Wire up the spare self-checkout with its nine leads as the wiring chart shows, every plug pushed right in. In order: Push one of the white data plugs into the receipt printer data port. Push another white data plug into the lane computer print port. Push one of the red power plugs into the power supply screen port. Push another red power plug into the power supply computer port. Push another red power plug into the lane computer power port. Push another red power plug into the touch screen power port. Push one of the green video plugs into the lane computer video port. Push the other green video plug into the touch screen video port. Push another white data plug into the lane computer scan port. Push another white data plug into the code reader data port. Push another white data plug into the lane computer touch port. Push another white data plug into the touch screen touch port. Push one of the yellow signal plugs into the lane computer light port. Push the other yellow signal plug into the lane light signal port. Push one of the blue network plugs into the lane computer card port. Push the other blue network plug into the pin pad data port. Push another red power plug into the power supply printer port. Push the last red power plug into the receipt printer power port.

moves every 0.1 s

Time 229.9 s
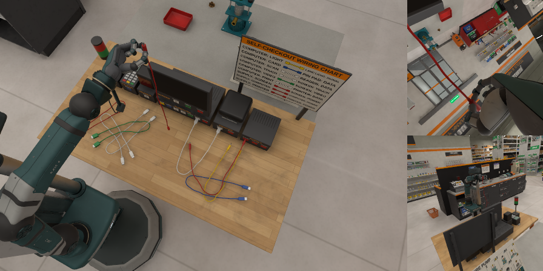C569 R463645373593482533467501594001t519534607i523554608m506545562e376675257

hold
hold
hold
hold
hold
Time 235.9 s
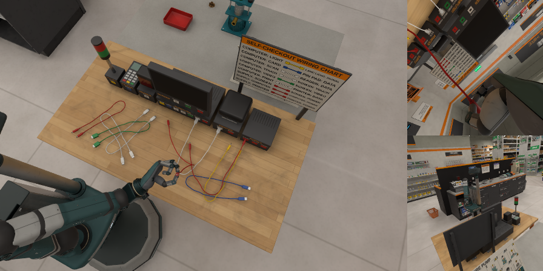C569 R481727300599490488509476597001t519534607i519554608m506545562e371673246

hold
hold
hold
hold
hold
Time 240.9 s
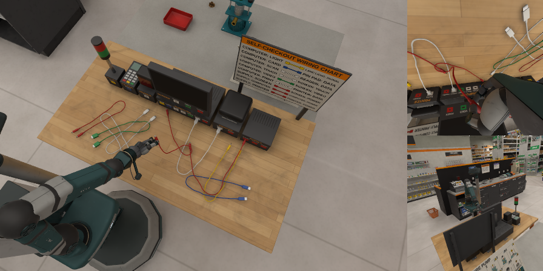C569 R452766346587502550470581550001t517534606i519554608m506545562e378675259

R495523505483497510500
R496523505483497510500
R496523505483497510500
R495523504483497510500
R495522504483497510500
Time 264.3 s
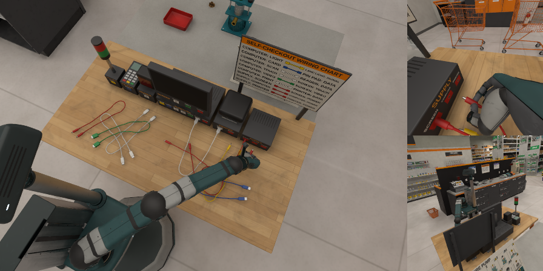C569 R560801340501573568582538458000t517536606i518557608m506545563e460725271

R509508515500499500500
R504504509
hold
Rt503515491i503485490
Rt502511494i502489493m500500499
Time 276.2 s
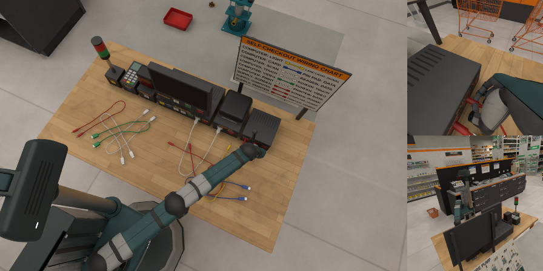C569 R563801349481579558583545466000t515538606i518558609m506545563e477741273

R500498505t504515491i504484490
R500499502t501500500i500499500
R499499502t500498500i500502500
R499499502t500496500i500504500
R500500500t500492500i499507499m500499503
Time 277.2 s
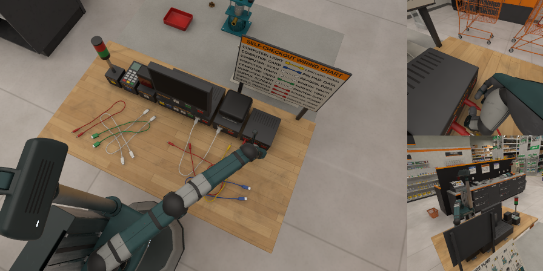C569 R563797347482579558583544466010t517529607i517565608m506544571e476734272

R493490482i500499500m500500502
R493493485500501500500m500500502
R496497491m500500501
hold
hold
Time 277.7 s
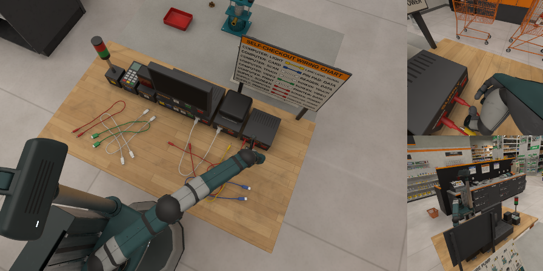C569 R561795341483579559583544464009t517530606i517565608m506543574e473723268

hold
R497493494500501500500t500498501i500502500
R492486488500500500500
R479483488499496498500t500498500
R467486492497490497500
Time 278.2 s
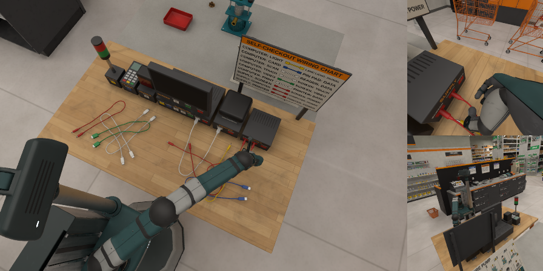C569 R556790337483580557585542467012t517528607i517567608m506544574e470715265

R459492500496485495500
R457497505496482494500
R456500508496481494500
R456500509496481494500
R456500509496482494500
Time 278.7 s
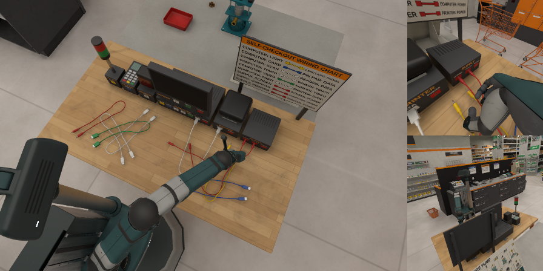C569 R533789339476586545595530493012t517528606i517567608m506544574e458700263

R456500509496481494500
R457501509496481494500
R457502509496481494500
R457503510496482494500
R458504509497482494500
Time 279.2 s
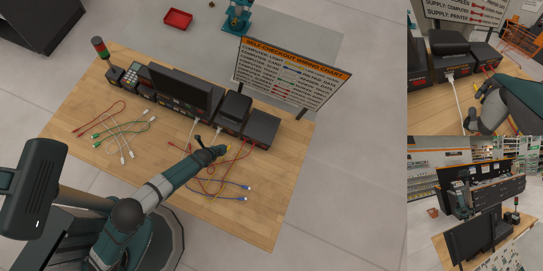C569 R512790343474592530595520523012t517528606i517567608m506544574e447692262

R458506509497482493500
R458507509497481493500
R458508509497481493500
R459508509497482493500
R459509509497482493500
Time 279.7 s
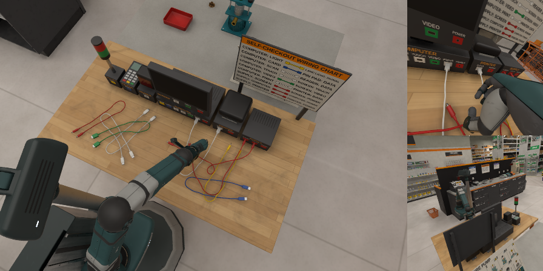C569 R491794346478596517584510553012t517528606i517567608m506544574e439688262

R459509509497482493500
R459509509498482493500
R460509509498482493500
R461508509498482493500
R464508508499483493500
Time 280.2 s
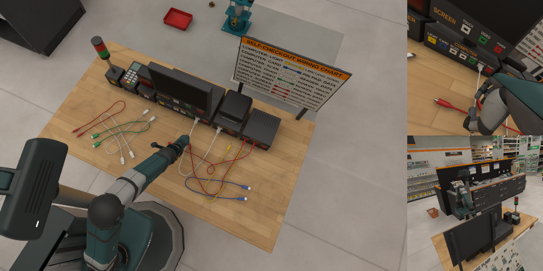C569 R472799350488599507564502577012t517528606i517567608m506544574e433687264

R472506506499487495500
R480504504499492497500
R489502503500496499500
hold
hold
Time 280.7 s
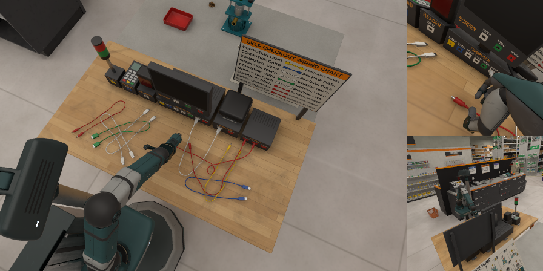C569 R465801351491599506555500583012t517528606i517567608m506544574e430687265

R499500500500500500500
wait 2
R496504503500498500500
R492509506499497499500
R490512507499496499500
R492513506500496499500
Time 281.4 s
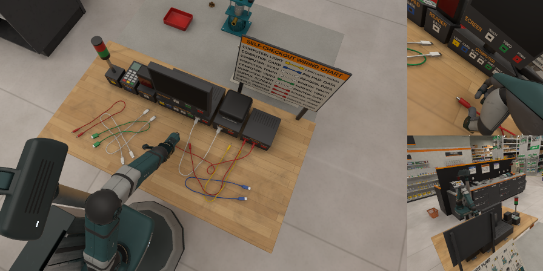C569 R463804353492600504552500585012t517528606i517567608m506544574e430689268

R495514504
R497514502500499500500
R498513501
R499510500
R500507500
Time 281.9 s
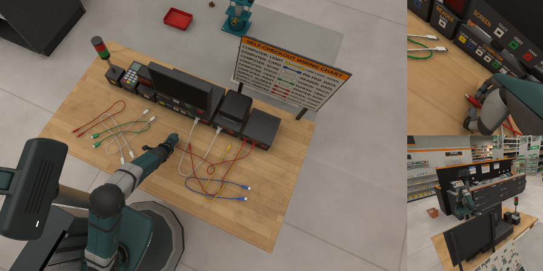C569 R461810354492600504550500586012t517528606i518566607m506544574e431692272

hold
hold
R500503499t500504501i500496501
hold
Ri500496501
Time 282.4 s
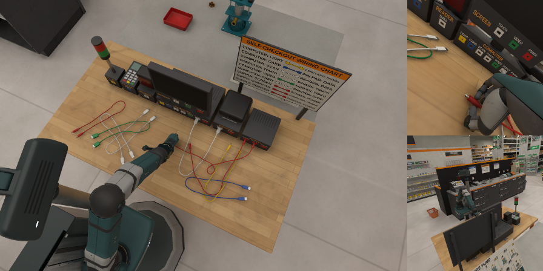C569 R461810354492600505550500586008t517530606i518564608m506543574e431692272

Rt500503500i500495500
hold
Rt500502500i500495500
Rt500497501i500496501
Ri500496501
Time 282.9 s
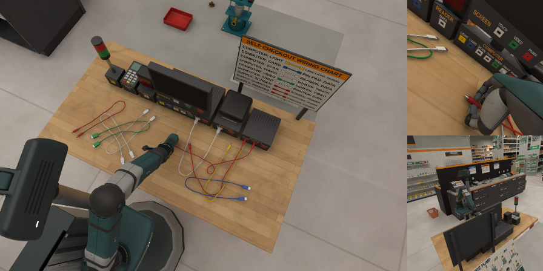C569 R461810354493600505550500586004t517532606i518558607m506543574e431692272

Ri500496501
Ri500496500
Ri500495500
Rt500501500i500499500
Rt501505498i501497498m500500498
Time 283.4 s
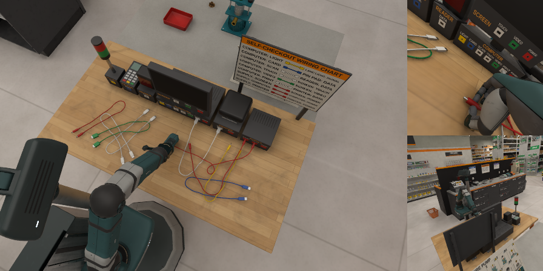C569 R461810354492600505550500586003t517530606i519554607m506543574e431692272

Rt501508497i501495497m500500497
Rt501508497i501494496m500500497
Rt501507497i501492496m500500497
Rm500500497
Ri502492497m500500497
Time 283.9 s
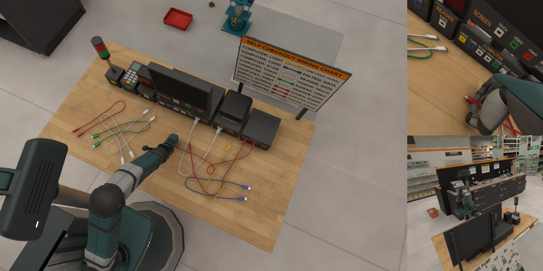C569 R461810354492600505550500586000t518534605i519555607m506544569e431692272

hold
Rm500500497
hold
R500503500501503502500
R500503500502506504500m500500497
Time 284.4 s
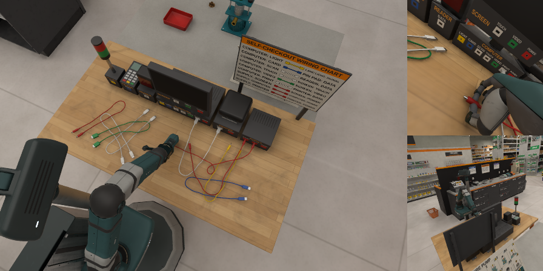C569 R461810354491599506553500585000t518534606i521555607m506544566e431692272

R500502500504510506500
R500502500505513508500
R500502499507515509500m500501499
R500502499508515509500
R500502499509515510500
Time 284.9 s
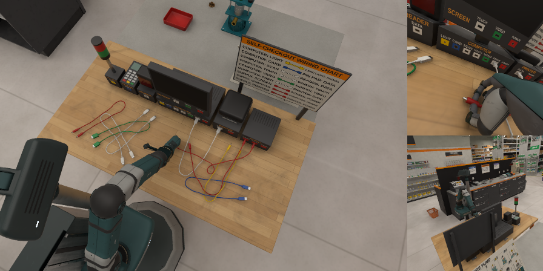C569 R461810355480596521571499571000t518535605i521555608m506545563e431692272

R500502499510515510500
R500502499511515509500
R500503499512514509500
R499503499513513509500
R499503499513513509500
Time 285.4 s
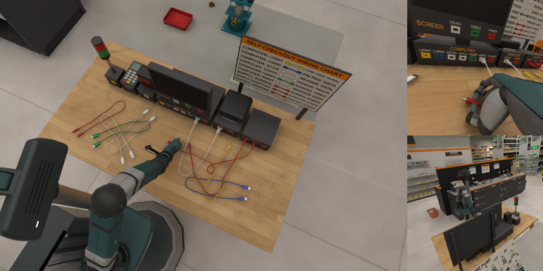C569 R460810356473585546586499551000t517535605i521555608m506545563e432692272

R500503499514512509500
R500503499515511508500
R500503498516510507500
R499503499515508506500i499491495
R499503499512506505500
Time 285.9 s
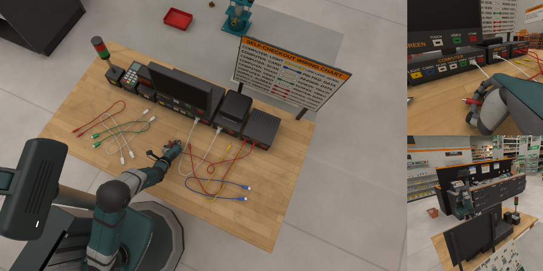C569 R460810356474567570593500536000t518535606i519556608m506545563e434696276

R500503499509504504500
hold
hold
hold
hold
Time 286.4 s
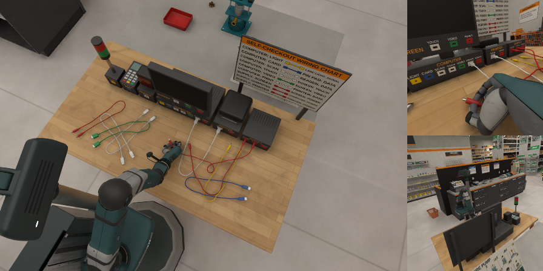C569 R460809357474562574594499533000t518535606i519556608m506544563e435697277

hold
hold
Rt501505498m500501500
Rt500502499i501496498
Rt500499500i500500501m500499500
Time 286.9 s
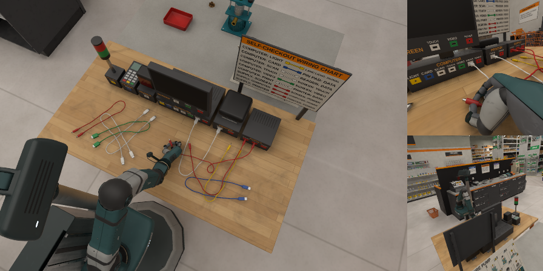C569 R461809356474562574594499533001t518534606i519556608m506545562e435697277

Rt500498500i500502500m500499500
Rt500496501i500503500
R499502500t500497500
hold
Rt500500499i499502500
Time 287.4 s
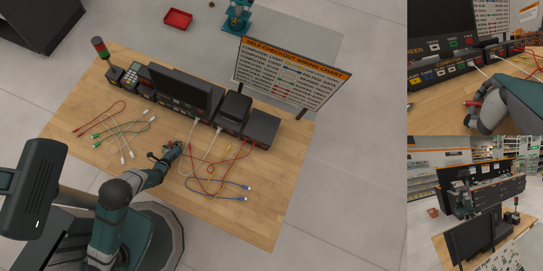C569 R461809356474562574594499533006t518530606i519559608m506544563e435697277

Rm501501500
hold
hold
R499503500
hold
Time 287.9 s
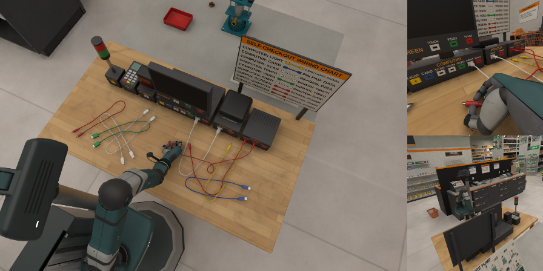C569 R461809356474562574594499533007t518531606i518560608m506545563e435697277

Rt499504501i500495500m500499512
Ri501495500
Rt500504501i501495500
Rt500503498i501496497m500501504
R499503501t501510495i502490494m500501500
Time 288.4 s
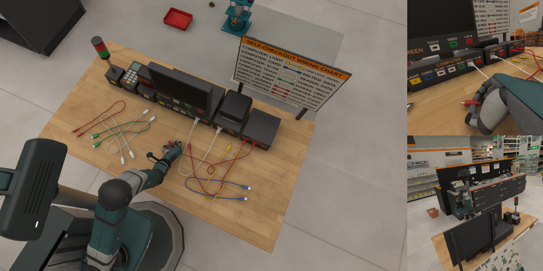C569 R461809356475562574594499533002t518533607i519557608m506542572e435697277

Rt502516490i503484489m500501498
Rt502517490i503483489m500500497
Rt502517490m500500497
Ri503484490m500500497
Rt502517490m500500497
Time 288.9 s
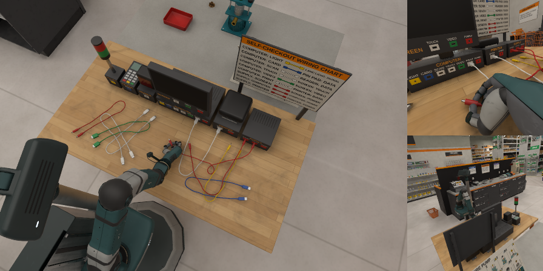C569 R461809356474562574594499533000t518534607i519555607m506543567e435697277

R498501500m500500497
R498494500
R500484501500501502500m500501498
R506474502499503505500t501516491i503486491m500501498
R512470502498506509500t501511494i502489494
